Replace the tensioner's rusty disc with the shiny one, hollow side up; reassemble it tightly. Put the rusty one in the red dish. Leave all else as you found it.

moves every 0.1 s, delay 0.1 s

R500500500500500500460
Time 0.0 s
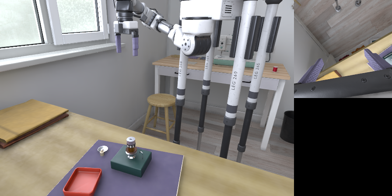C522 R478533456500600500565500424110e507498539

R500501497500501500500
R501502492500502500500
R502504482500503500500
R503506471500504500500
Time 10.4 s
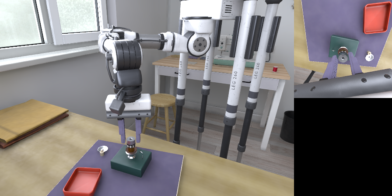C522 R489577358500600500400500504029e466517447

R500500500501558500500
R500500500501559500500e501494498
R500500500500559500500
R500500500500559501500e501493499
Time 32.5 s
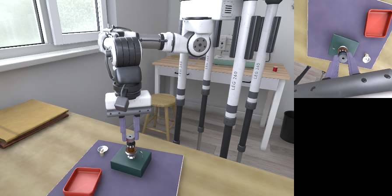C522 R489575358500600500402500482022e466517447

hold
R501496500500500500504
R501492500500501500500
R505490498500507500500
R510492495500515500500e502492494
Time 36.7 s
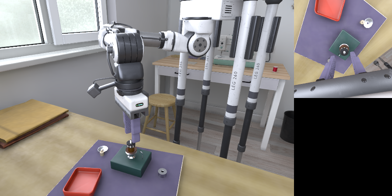C522 R489573358501600500455500589039e467513446

R499502501
hold
hold
R501508500
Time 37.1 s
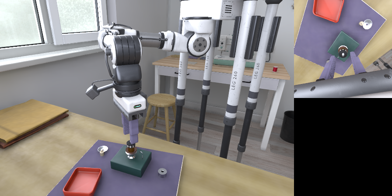C522 R489574358500600500455500589039e467514447

R501516500
R500516499
R500509499
hold
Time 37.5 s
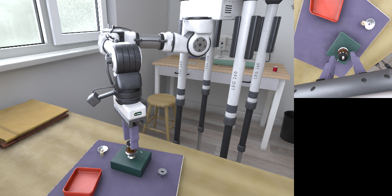C522 R489579358500600500455500589039e466517447

hold
hold
R500500500500500500481
hold
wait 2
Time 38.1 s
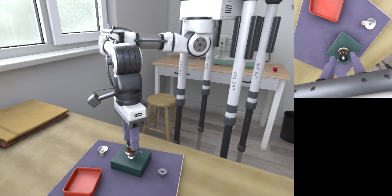C522 R489579358500600500455500589038e466517447

hold
R500500500
hold
R500500500500500500496
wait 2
R500496500
R500491500
R500485500
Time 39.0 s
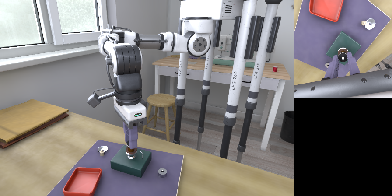C522 R489579358500600500455500589023e466517447

R500482499
R499483493e503488492
R499489484
R498499472
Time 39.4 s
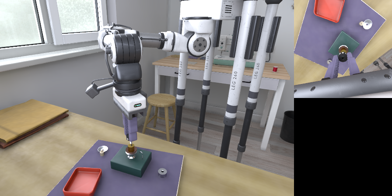C522 R489572357500600500455500589023e467514446

R498509463
R497522461
R498533464
R498541473e510518475
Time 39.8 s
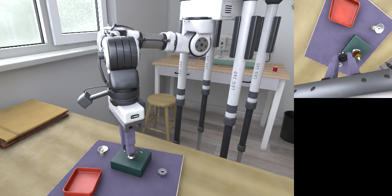C522 R488575344501600501455500589023e470516433

R499542482
R499536491
R499527497
R500518499
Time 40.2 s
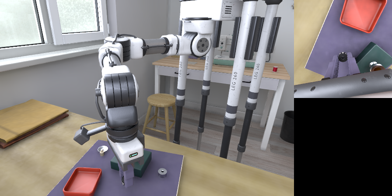C522 R487591336500600500455500589023e474524425

R500511500
hold
hold
R500502500500500500517
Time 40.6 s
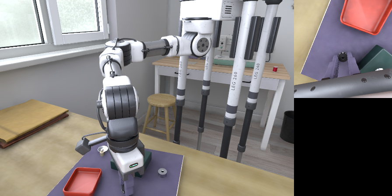C522 R487596336500600500455500589023e474527425

hold
hold
hold
hold
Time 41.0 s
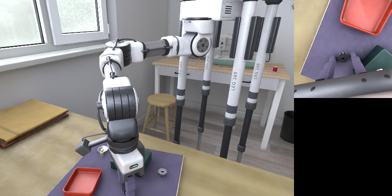C522 R487596336500600500455500589040e474527425

hold
R500494500
R500487501500500500493
R500476502e498485503
R500468505e497481506
R500460512e495477511
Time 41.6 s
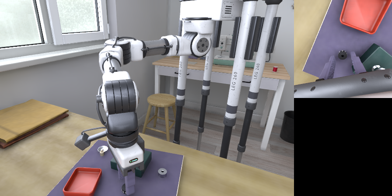C522 R487591336500600500455500589040e474524426

R501459522
R502465532
R502473538
R503486538
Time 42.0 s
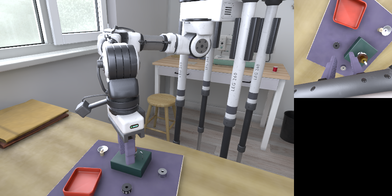C522 R488576344500600499455500589033e470516434

R502497533e491496530
R501504522e495497518
R501506512e497501511
R501506505
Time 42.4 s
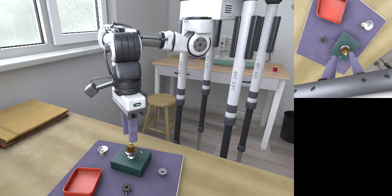C522 R489572357500600499455501589033e467513446

hold
hold
hold
R500504500
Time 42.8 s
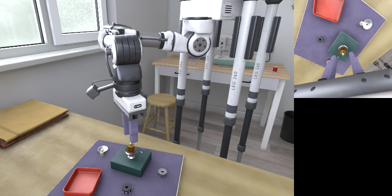C522 R489574358500600500455500589033e467514447

R500510500
R500517500
R500521500
R500517500
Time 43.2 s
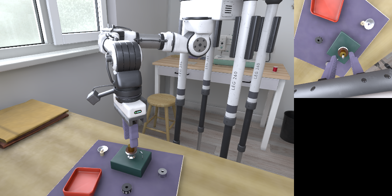C522 R489579358500600500455500589033e466517447

R500509500
R499503500
hold
hold
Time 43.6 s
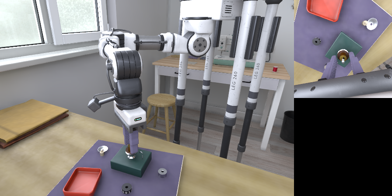C522 R489582358500600500455500589033e466519447

R500500500500500500480
hold
hold
hold
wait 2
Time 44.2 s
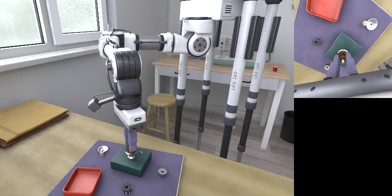C522 R489582358500600500455500589017e466519447

hold
R500500500500500500496
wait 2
R500496500
R500492500e501492498
R500485500
R500480500
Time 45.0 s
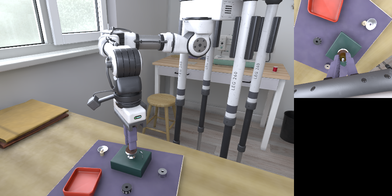C522 R489580358500600500455500589017e466518447

R500478500
R501479501
R507484503
R514489506
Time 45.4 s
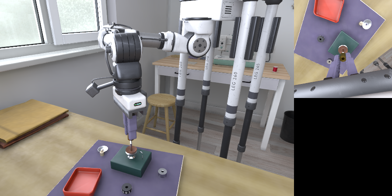C522 R489571359500600500455500589017e467514447

R524499509e500496501
R532509512e500499500
R535523514e500506498
R531534513
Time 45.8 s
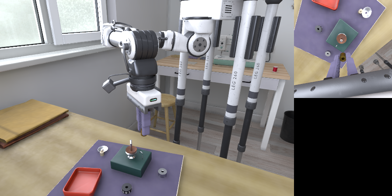C522 R500572362500600500455500589017e467513448

R523540509
R515540506
R508534503e499516496
R503526501e501509496
